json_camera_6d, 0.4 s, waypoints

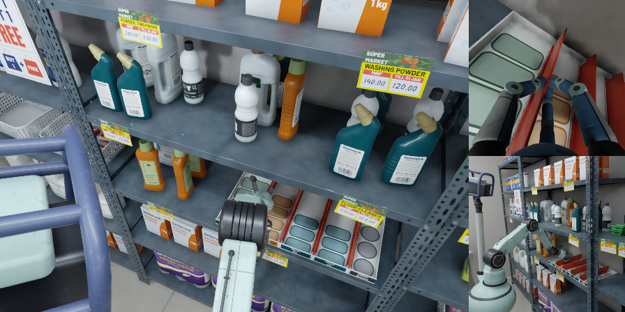R 125 153 1309, 31 -13 94, 92 28 -27, 1, tips 0 -10 147, 6 5 146, -6 5 146. Base. Camera 1071, 0 -72 -69
{"arm": {"position": [0.125, 0.153, 1.309], "rotation": [0.233, -0.951, -0.204, 0.921, 0.283, -0.268], "gripper": 0.001, "thumb": [0.000, -0.010, 0.147], "index": [0.006, 0.005, 0.146], "middle": [-0.006, 0.005, 0.146]}, "base": [0.000, 0.000, 0.000]}

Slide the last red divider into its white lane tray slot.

{"arm": {"position": [0.125, 0.158, 1.314], "rotation": [0.233, -0.951, -0.204, 0.921, 0.283, -0.267], "gripper": 0.000, "thumb": [0.000, 0.002, 0.142], "index": [-0.004, -0.003, 0.139], "middle": [0.005, -0.003, 0.139]}, "base": [0.000, 0.000, 0.000]}
